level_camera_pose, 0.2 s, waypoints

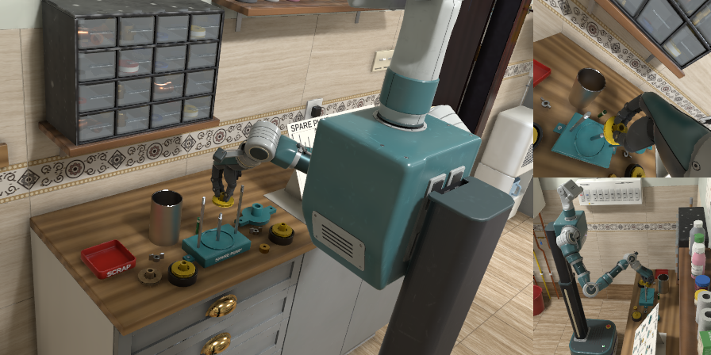R -4 707 1210, 0 100 2, -60 -1 80, 11, tips 15 31 124, 24 55 125, 7 58 126, -10 43 56, -22 42 51. Base. Camera 1721, 7 47 88, 99 -15 0
R499677553500600502440499580011t500500500i500500500m500500500r500500500l500500500 B500500500

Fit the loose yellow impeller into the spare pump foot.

R500679550500600501433499574000t500511497i499496499m499492497r500499500l501499501
